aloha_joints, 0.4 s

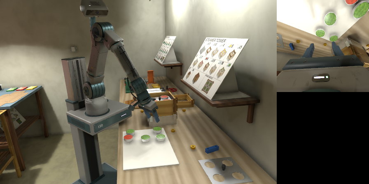R joints 5 20 5 126 37 36 -111, 467 81 159, 6 39 -92, -99 17 0, 61. Torso joints 519. Base. Camera 1078 -683 615, -65 70 -29, 74 67 -6
[0.094, 0.350, 0.093, 2.198, 0.648, 0.632, -1.941, 0.56, 0.519, 0.000, 0.000, 0.000]

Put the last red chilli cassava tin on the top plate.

[0.347, 0.403, 0.149, 2.349, 0.668, 0.676, -2.478, 0.56, 0.519, 0.000, 0.000, 0.000]
